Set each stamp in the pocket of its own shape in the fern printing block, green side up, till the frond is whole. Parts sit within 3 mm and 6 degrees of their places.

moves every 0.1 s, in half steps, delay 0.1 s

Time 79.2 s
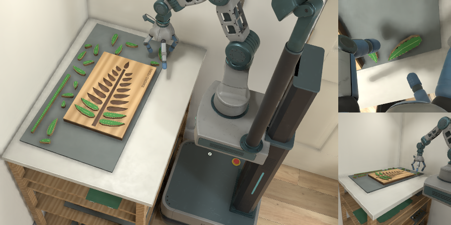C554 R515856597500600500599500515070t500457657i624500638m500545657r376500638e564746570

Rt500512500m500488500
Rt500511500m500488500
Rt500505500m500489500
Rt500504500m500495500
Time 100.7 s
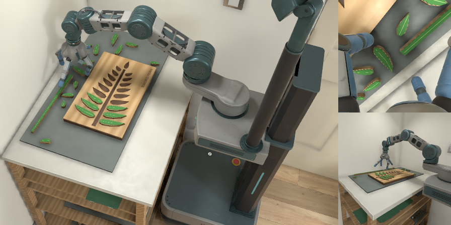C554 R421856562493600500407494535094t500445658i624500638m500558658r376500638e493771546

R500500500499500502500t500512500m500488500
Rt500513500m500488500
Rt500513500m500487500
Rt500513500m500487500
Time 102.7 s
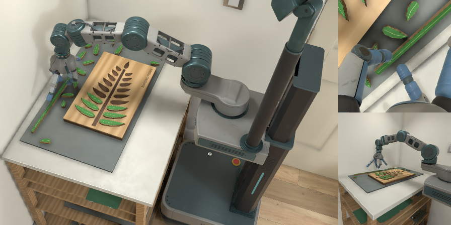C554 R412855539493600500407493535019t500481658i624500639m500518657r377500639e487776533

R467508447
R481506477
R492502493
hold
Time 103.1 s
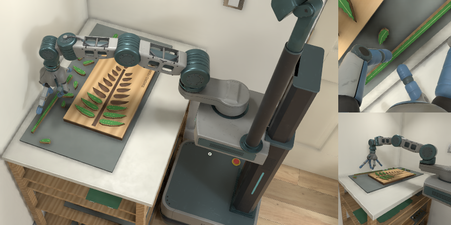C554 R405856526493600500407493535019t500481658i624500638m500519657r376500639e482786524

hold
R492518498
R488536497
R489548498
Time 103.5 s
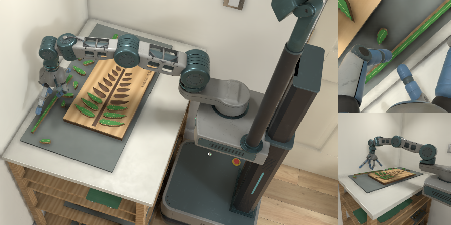C554 R404857526493600500407493535019t500481658i624500638m500519657r376500638e481788524

R496542500502500501500
R499530502
R500518500
hold
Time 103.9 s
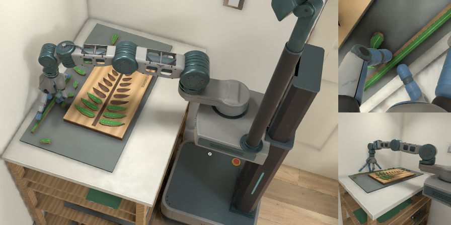C554 R403866526493600500407493535020t500481658i624500638m500519657r376500639e480794522

R499502502
hold
Rt500505500m500495500
hold
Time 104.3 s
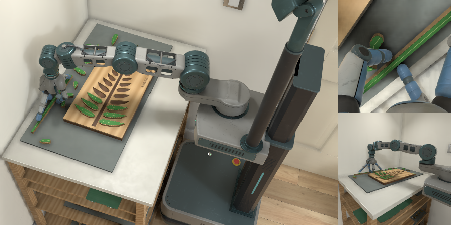C554 R403867526492600500407493535019t500481658i624500638m500519657r376500639e480794522

Rt500506500m500495500
Rt500506500m500495500
Rt500506500m500499500
Rt500502498i499500500m500496498r501500500
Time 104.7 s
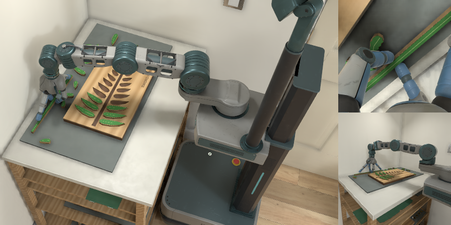C554 R403867526493600500407493535009t500486659i624500638m500515659r376500639e480794522

Ri498500502r502500502
Ri496500503r504500503
Ri495500504r505500504
hold
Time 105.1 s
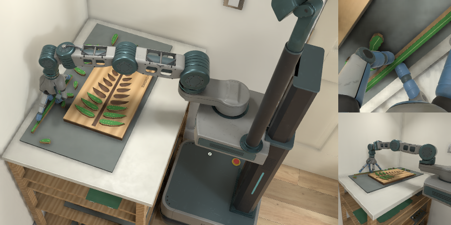C554 R403867526492600500407493535009t500486657i621500641m500514658r379500641e480794522

hold
R500490500
R500480500i499500501r501500501
R500466500
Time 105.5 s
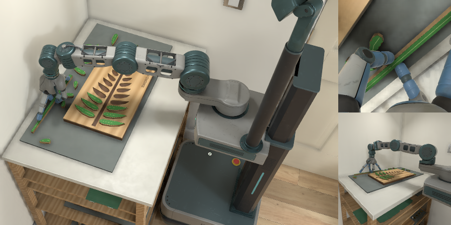C554 R403866526492600500407493535009t500486657i618500643m500514658r382500643e480794522

R500458500
R500456500
R501462498
R501478498
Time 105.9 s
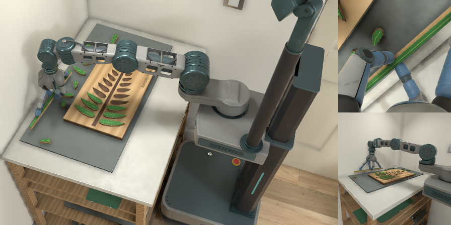C554 R403858526492600500407493535009t500486657i617500644m500514658r383500644e480792522

R501492498
hold
hold
R513494501501482498500
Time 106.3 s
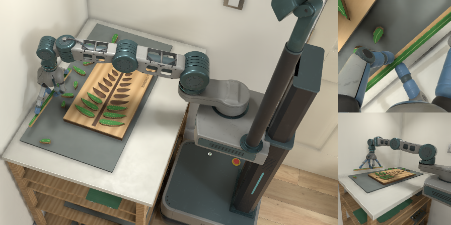C554 R403855526492600500407493535009t500486657i617500644m500514658r383500644e480791522

R528488500502462497500e523442521
R544478501504440498500
R556476501505422496500
R563482501503414495500
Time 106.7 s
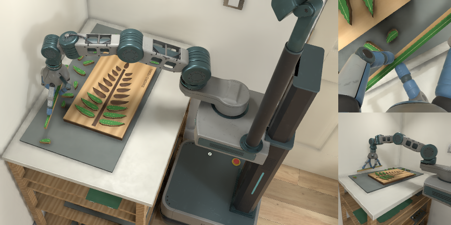C554 R410853526494600501400494503009t500486657i617500644m500514658r383500644e484781525

R563492501503414495500
R562498502501414494500
R561498500501412494500
R557500502501412494500
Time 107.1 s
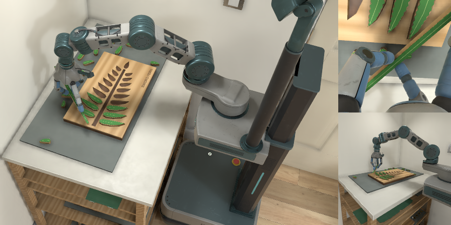C554 R425851526497600500424498436009t500486657i617500644m500514658r383500644e496766530

R553500504501412494500
R552500503501412494500e532484517
R550500502500412496500
R551498505499414495500
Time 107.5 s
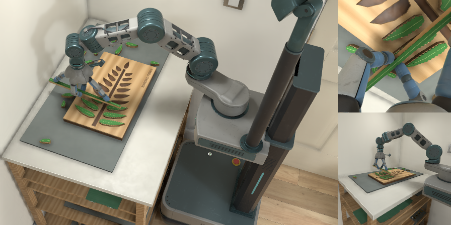C554 R434851526500600500471500404009t500486657i617500644m500514658r383500644e501762533

R551500505499414495500
R550500502499412495500
R550500502497412493500
R549500504497412493500
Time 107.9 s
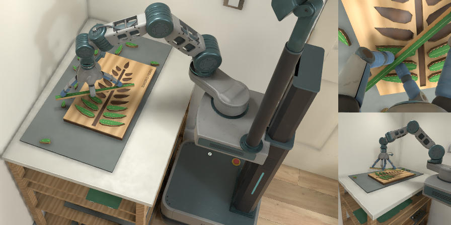C554 R445851527503600500534499406009t500486657i617500644m500514658r383500644e508758536

R549504504496414495500
R549512504494416494500
R546520505494422494500
R536520503495438497500
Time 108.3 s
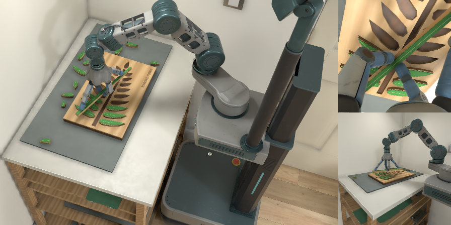C554 R456853528507600500583494444009t500486657i617500644m500514658r383500644e514755538

R525514501497458498500
R512506500498478499500
hold
hold
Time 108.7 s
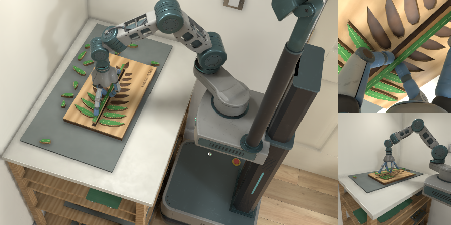C554 R460856528508600500595492469009t500486657i617500644m500514658r383500644e516755539

hold
R500512500498502499500
R498526499
R498524499
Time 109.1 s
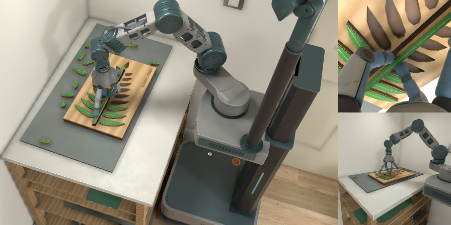C554 R460857528509600499594492468009t500486657i617500644m500514658r383500644e516755539

R498514499
R502508501
R502508501
hold
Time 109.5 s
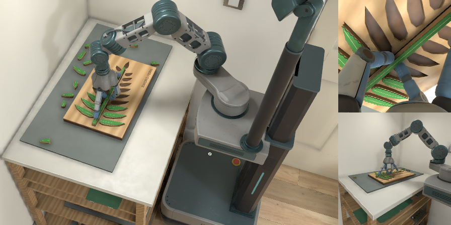C554 R460861528509600499594491468009t500486657i617500644m500514658r383500644e514757539

R502502501
R501502503
R502502504501500498500t500501500m500497498
R501502503m500499499
R500502500t500499500m500501500
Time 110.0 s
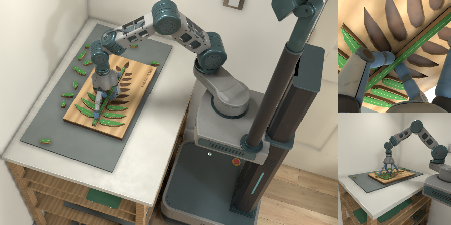C554 R460861529509600499594491468009t500486657i617500644m500515658r383500644e514757539

Rt500496500m500503500
Rm500503500
hold
Rt500497501
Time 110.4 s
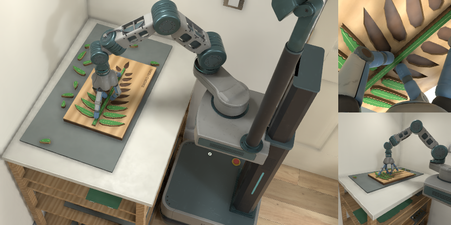C554 R460861529509600500594491468013t500485656i617500644m500517658r383500644e514757539

Rt500496501
hold
Rt500496501
Rt500500501i502500498r498500498
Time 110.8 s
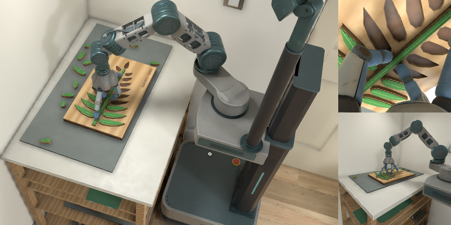C554 R460861529509600500594491468018t500481657i617500644m500518658r383500644e514757539

R500496500t500498500i504500496m500503499r496500496
R500486500i505500496r495500496
R501478503500504500500t500497500i504500497m500503500r496500497
R500480516502518501500i503500498r497500498e513498513
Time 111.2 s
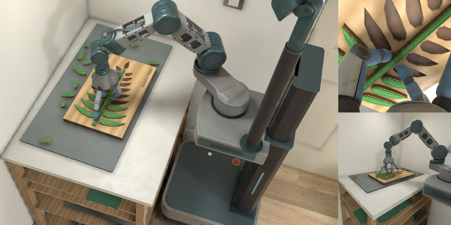C554 R460859529509600500594491468023t500479657i622500640m500521657r378500640e514756539

R500488535502534501500
R500492558502556501500i501500499r499500499
R499492574503574502500
R500492582503582502500
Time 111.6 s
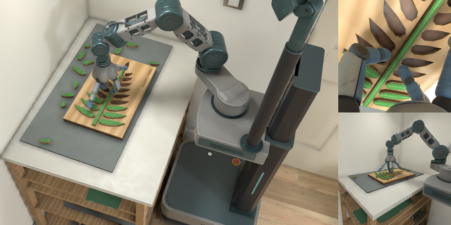C554 R460857538508600499579493440025t500478657i624500638m500522658r376500638e517756543

R501496583503582502500
R499498583502582501500
R499498583503584499500
R500498582503584499500
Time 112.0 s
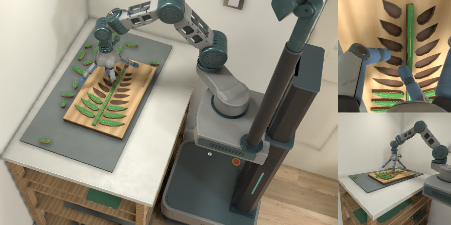C554 R460856555505600496530495405025t500478658i624500638m500522658r376500638e519755552

R500500582503582499500
R500498582500582500500
R500498582500582500500
R500498582501582498500
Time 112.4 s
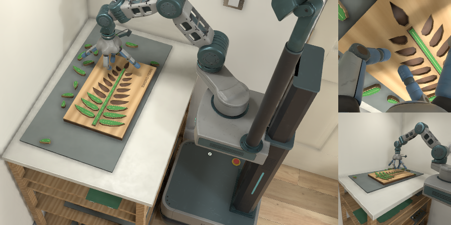C554 R460855573503600494469496405025t500478658i624500638m500522658r376500638e519756560

R500498582499582497500
R500500582499584497500
R499498583499584497500
R498498581498582496500
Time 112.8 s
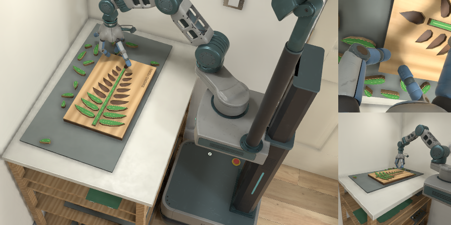C554 R460855590501600493420497440025t500478658i624500638m500522658r376500638e519758568

R500500582498582496500
R501504580498580496500
R499506574498574496500
R498506557498556499500
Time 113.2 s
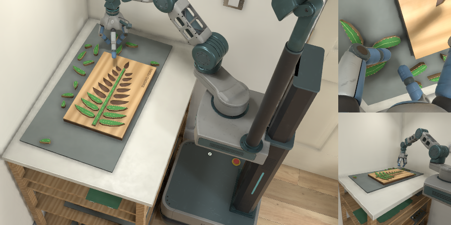C554 R460855609499599490400499502025t500478658i624500638m500522658r376500638e516766578

R500504539498538499500
R500502519500520500500
hold
R500500500
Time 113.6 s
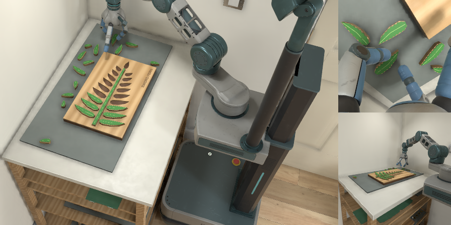C554 R460856614498599490402500521025t500478658i624500638m500522658r376500638e516768581

R500498500500500500500
R500500500
hold
R500502500
R495518509
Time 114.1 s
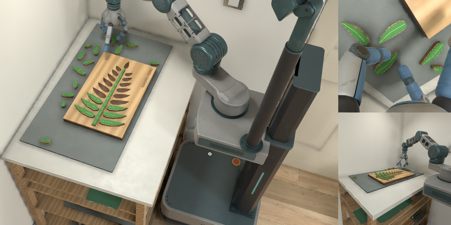C554 R459856614498599490402500521025t500478658i624500638m500522658r376500638e516768581

R491536515
R492544514
R497540505
R500530500
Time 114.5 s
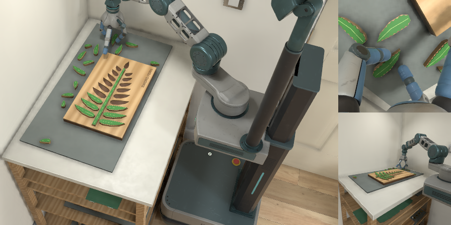C554 R458863616498599489402500520025t500478658i624500638m500522658r376500638e514774583

R500520500
hold
hold
hold
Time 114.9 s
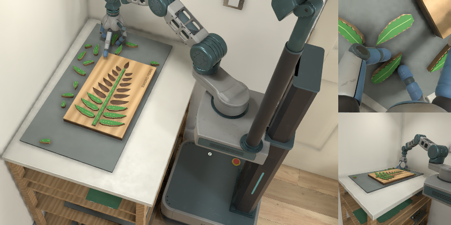C554 R458867616498599490402500521025t500478658i624500638m500522658r376500638e513776583

Rt500505500m500495500
hold
Rt500505500m500494500
Rt500505500m500494500
Rt500505500m500494500
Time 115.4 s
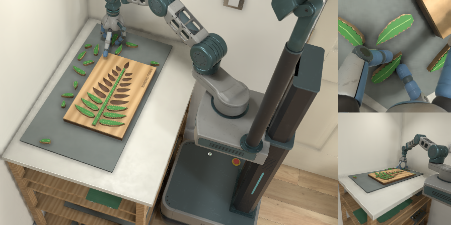C554 R458867616498599490402500521015t500483658i624500638m500517658r376500638e513775583

Rt500501499m500497499
Rt500504497i498500502m500493495r502500502
Ri495500505m500493495r505500505
R500496500t500506498i494500506m500492496r507500506
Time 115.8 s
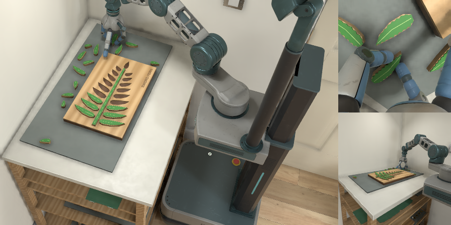C554 R458867616498599490402500521012t500484658i624500638m500515658r376500638e513775583

R500486500i494500505r506500505
R500474500
R500462500i497500502m500492497r505500504e510488499
R500456500i496500503r505500504e510486499
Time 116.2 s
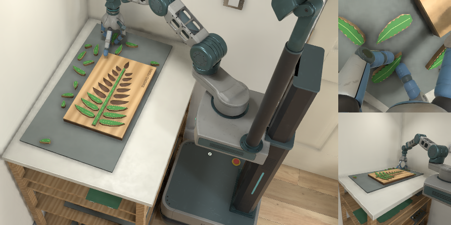C554 R458864616498599490402500520011t500485658i617500645m500515658r383500644e514774583

R500458500t500504498i495500503e509486496
R501470498i495500503r500500499e505490499
R501488498i496500503
Ri496500503r500500499
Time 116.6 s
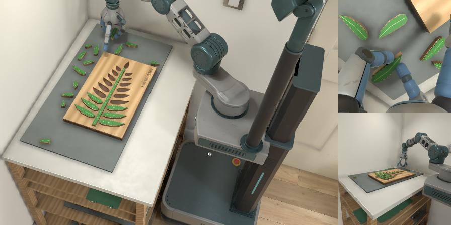C554 R458856616498599490402500521011t500485658i611500648m500515658r387500648e516771583

Rr506500504
Ri499500501r504500503
R501498487500492500500r504500503
R506494466502480501500i501500499
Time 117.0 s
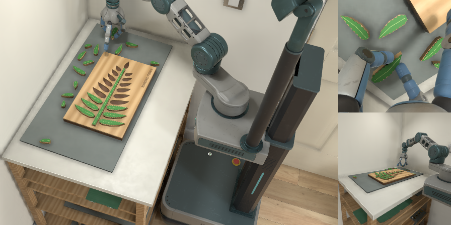C554 R458856616498599490402500521011t500485658i608500651m500515658r390500649e516771583

R512492437503466502500i503500498r502500501
R520490409504450505500
R523492392504440505500i501500499
R525496389505438503500i501500499
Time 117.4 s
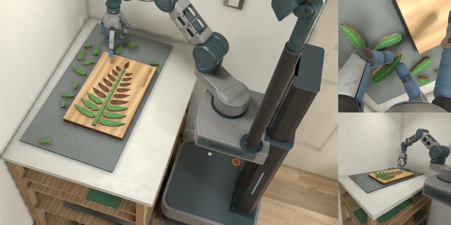C554 R460854604498600491400498496011t500485658i611500649m500515658r393500651e519762576

R525498389503438502500
R523500388503436502500i498500501
R523500388503436502500
R523500388503438502500
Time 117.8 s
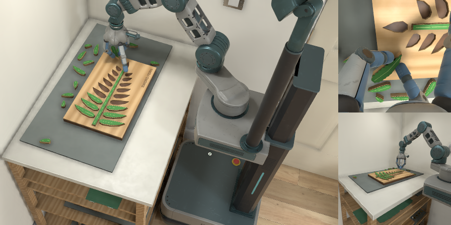C554 R466854581498600494413496452011t500485658i611500649m500515658r393500651e525752563

R523498388502438501500i498500501
R523498388503438499500
R522500390503438499500
R522500390503438499500
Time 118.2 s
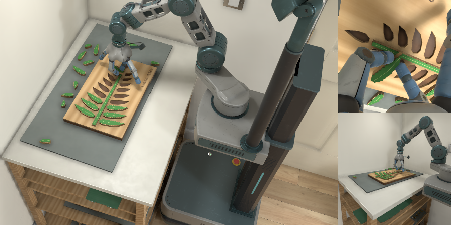C554 R470854557499600497444497417011t500485658i608500650m500515658r393500651e529746552

R521500391503438499500
R522504394503440499500
R520508409503450499500
R514506434500464500500
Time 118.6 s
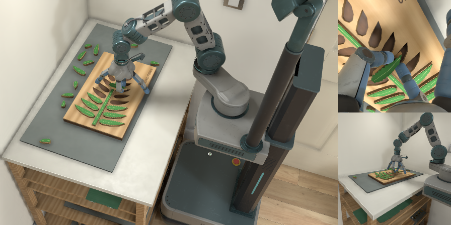C554 R475854534500600499486499401011t500485658i607500650m500515658r393500651e531744542

R509504461500478500500
hold
R499500497
hold
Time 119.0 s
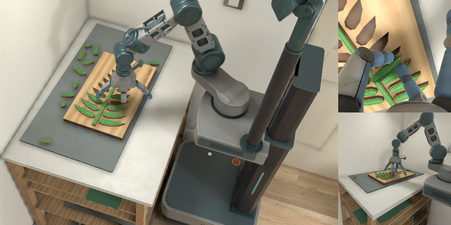C554 R477855524500600500505500400011t500485658i607500650m500515658r393500651e531743537

hold
R502512501498500503500
R502524501498498508500e503508507
R502524501
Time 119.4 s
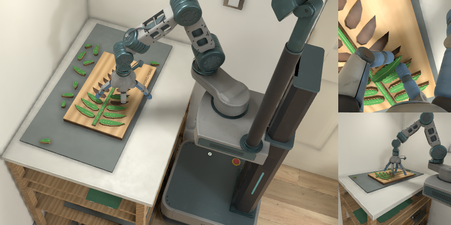C554 R477857524499600499505499400011t500485658i608500650m500515658r393500651e530744538

R500514500
R500512500
R500512500
hold
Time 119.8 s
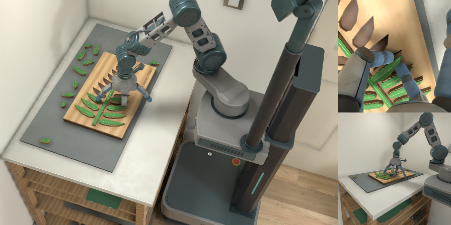C554 R477860524497600499505499400011t500485658i608500650m500515658r393500651e530745538

R500504500t500503499m500494497
Rt500501499m500498499
Rt500499500m500501500
Rt500497500m500504500
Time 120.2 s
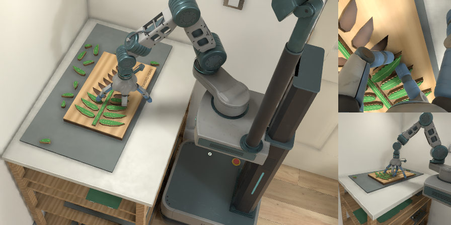C554 R477861524497600499505499400011t500485657i608500650m500515658r393500651e529745538

Rt500496500m500505500
hold
hold
Rt500497501m500503501
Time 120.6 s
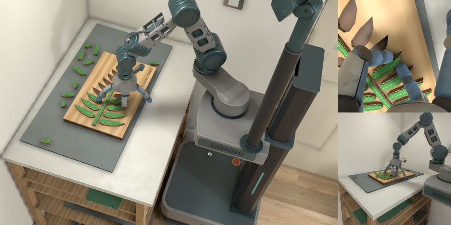C554 R477861524497600499505499400017t500482657i608500650m500518657r393500651e529745538

Rt500496502m500503502
hold
Rm500504502
R500500500
R500490500t500496501
R500480504500504500500t500491501i504500498m500509501r496500498
R497478524499516502500t500496500i510500493m500505500r490500493
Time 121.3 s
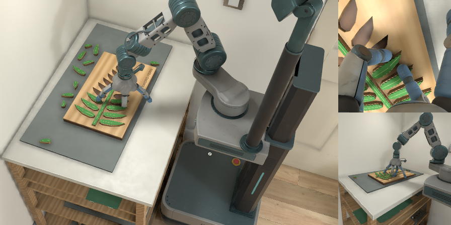C554 R477860524497600499505499400023t500479658i608500650m500521659r393500651e530745538

R496482549497532501500t500499499i512500491m500502499r488500492
R492484579495552497500t500502499i511500492m500499499r489500491
R489484603495568497500i507500494m500498499r492500494
R489488615495576497500i504500496
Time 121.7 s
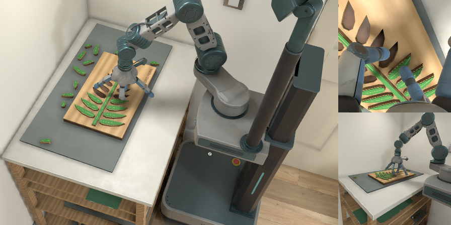C554 R476856534497600498483497402030t500476658i619500642m500525658r381500642e533744543

R488494617494576499500r498500498
R488498617495576497500i501500499r498500498
R489498615495576497500
R489496615495578497500r499500499
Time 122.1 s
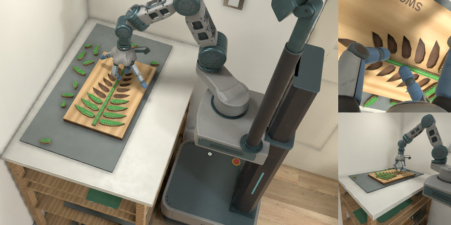C554 R474854558497600495433494426029t500476657i623500639m500524658r377500639e532745553

R489496615493578496500
R486498616494576494500
R487500614494574494500
R489504610496574495500
